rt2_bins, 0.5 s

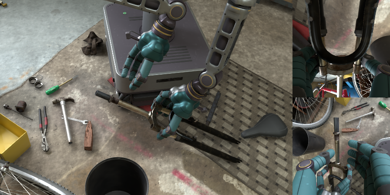R 460 -219 411, 18 -45 -87, -96 12 -26, 46, tips 0 -38 232, 37 36 234, 0 36 235, -37 36 234. L 556 -98 215, -9 -45 -89, 97 -24 2, 116, tips 0 77 232, 37 -66 235, 0 -67 234, -37 -74 234. Camera 1372 -420 1402, -62 18 -76, 20 98 7

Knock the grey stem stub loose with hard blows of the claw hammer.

0 155 138 92 126 127 128 197 128 128 128 128 128 128 128 128 128 128 128 128 128 128 128 128 128 128 127 128 128 128 128 128 128 128 128 128 128 128 128
